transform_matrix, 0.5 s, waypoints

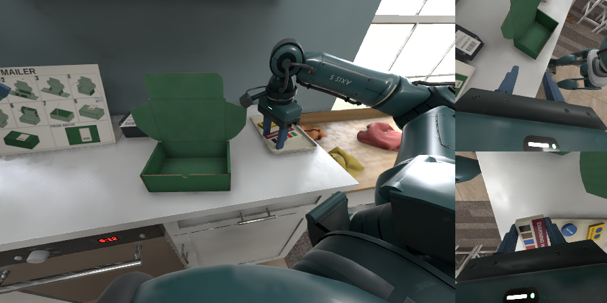R 354 -347 1035, 1 -9 -100, 99 -10 2, 53. L 511 165 1210, -8 -64 -76, -99 13 -1, 50. Base. Head -31 40. Camera 102 -43 1296, 66 -39 -64, -51 -86 0
right matrix: 0.105 0.994 0.010 0.354 0.990 -0.103 -0.093 -0.347 -0.091 0.020 -0.996 1.035; gripper: 0.053
left matrix: -0.103 -0.992 -0.079 0.511 -0.754 0.129 -0.644 0.165 0.648 -0.007 -0.761 1.210; gripper: 0.050
base: 0.000 0.000 0.000
head: -0.533 0.696

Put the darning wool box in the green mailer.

right matrix: -0.591 0.806 0.027 0.378 0.804 0.591 -0.066 -0.212 -0.069 -0.017 -0.997 1.035; gripper: 0.045
left matrix: -0.103 -0.992 -0.078 0.511 -0.754 0.129 -0.644 0.165 0.649 -0.007 -0.761 1.210
